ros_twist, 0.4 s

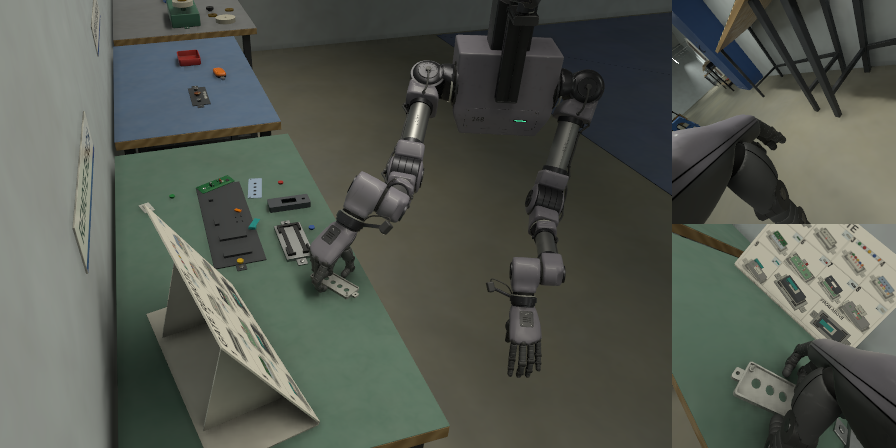R 717 -431 800, 0 0 -100, 71 -71 0, 32, tips 15 14 110, 24 78 111, 5 43 74, -11 40 66, -27 38 59. L 623 26 518, 0 0 -100, -100 -1 0, 96, tips 15 12 123, 26 -105 124, 5 -106 125, -16 -106 122, -40 -102 103. Base. Camera 1743 -323 1673, -82 -8 -57, -10 99 0

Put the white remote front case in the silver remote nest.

right_twist: {linear: {x: 0.000, y: 0.000, z: 0.000}, angular: {x: 0.00, y: 0.00, z: 0.00}}
right_gripper: {position: 0.023}
right_thumb: {thumb_x: 0.000, thumb_y: 0.016, thumb_z: -0.004}
right_index: {index_x: -0.002, index_y: -0.020, index_z: -0.004}
right_middle: {middle_x: 0.000, middle_y: 0.000, middle_z: 0.000}
right_ring: {ring_x: 0.000, ring_y: 0.000, ring_z: 0.000}
right_little: {little_x: 0.000, little_y: 0.000, little_z: 0.000}
left_twist: {linear: {x: 0.000, y: 0.000, z: 0.000}, angular: {x: 0.00, y: 0.00, z: 0.00}}
left_gripper: {position: 0.096}
left_thumb: {thumb_x: 0.000, thumb_y: 0.000, thumb_z: 0.000}
left_index: {index_x: 0.000, index_y: 0.000, index_z: 0.000}
left_middle: {middle_x: 0.000, middle_y: 0.000, middle_z: 0.000}
left_ring: {ring_x: 0.000, ring_y: 0.000, ring_z: 0.000}
left_little: {little_x: 0.000, little_y: 0.000, little_z: 0.000}
cmd_vel: {linear: {x: 0.000, y: 0.000}, angular: {z: 0.000}}
